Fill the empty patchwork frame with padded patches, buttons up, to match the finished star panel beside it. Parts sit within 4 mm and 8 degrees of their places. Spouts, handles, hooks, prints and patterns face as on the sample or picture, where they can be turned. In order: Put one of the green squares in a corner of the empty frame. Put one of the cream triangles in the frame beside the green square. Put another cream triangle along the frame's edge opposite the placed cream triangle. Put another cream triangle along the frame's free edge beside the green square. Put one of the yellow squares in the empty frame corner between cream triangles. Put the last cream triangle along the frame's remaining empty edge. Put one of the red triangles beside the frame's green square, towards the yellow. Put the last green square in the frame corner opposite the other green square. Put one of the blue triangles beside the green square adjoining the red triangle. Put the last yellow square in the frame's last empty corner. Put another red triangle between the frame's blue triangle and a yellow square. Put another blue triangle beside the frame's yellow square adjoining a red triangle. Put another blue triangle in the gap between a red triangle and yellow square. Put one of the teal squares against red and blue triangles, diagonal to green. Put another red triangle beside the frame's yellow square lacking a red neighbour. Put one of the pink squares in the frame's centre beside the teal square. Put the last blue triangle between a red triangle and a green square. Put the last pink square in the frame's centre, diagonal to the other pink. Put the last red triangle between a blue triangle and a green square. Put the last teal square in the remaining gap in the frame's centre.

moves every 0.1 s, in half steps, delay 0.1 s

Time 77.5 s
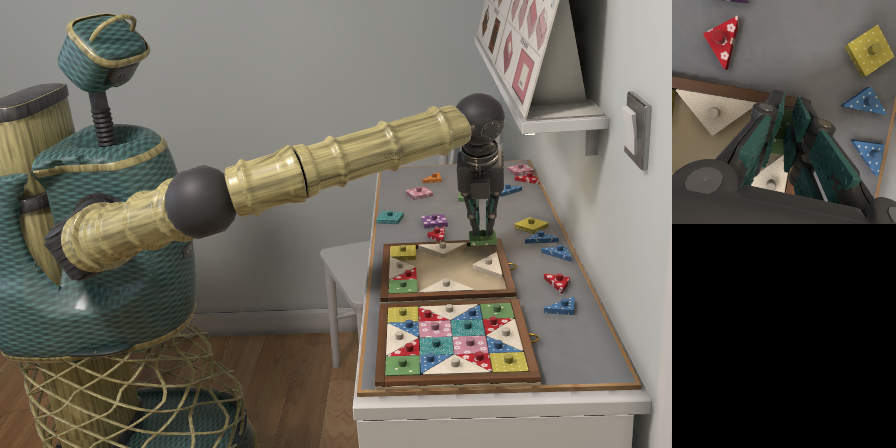C523 R555645587506594533598500482012e437606534

hold
R499510502
R497520503500498500500
R499524502
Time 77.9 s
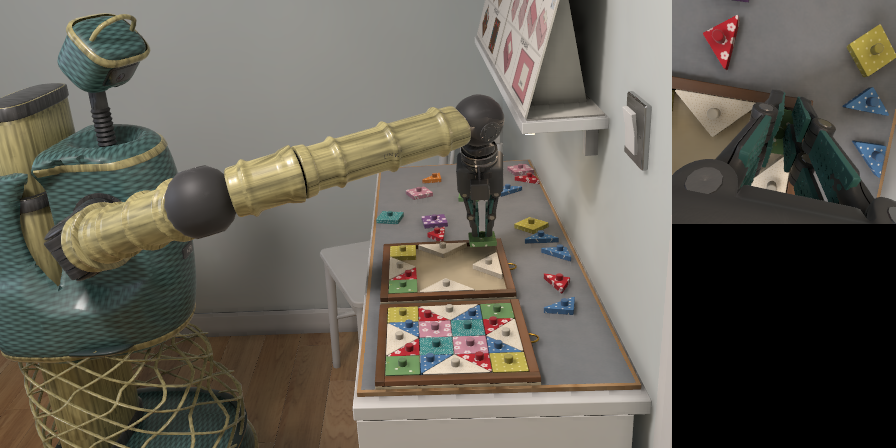C523 R555646587506594533598500482012e437606534

R500520502
R501516504
R501514504
hold
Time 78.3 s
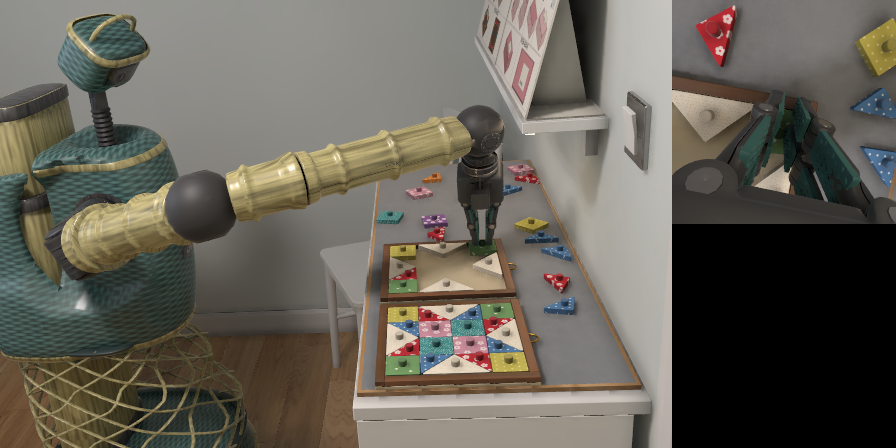C523 R555651587506594533599500483012e437608533

hold
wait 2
R500502502500500500513
hold
hold
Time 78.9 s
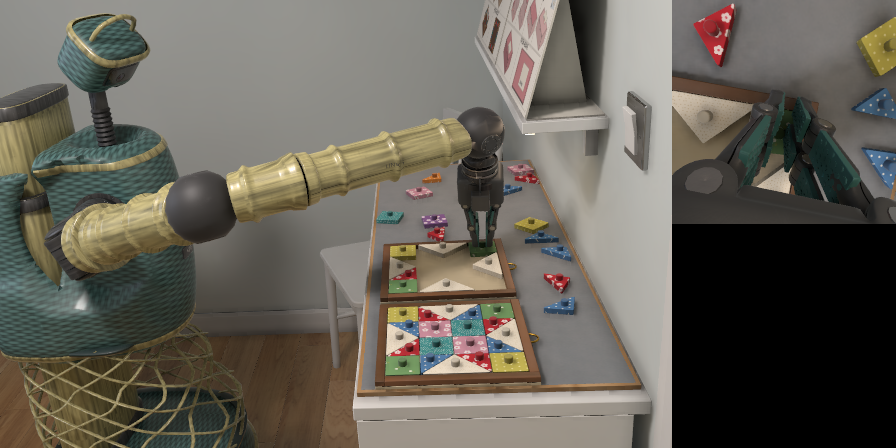C523 R555651587506594533599500483016e437608533

hold
R500490500
R500472500
R498458511502506501500e502488508
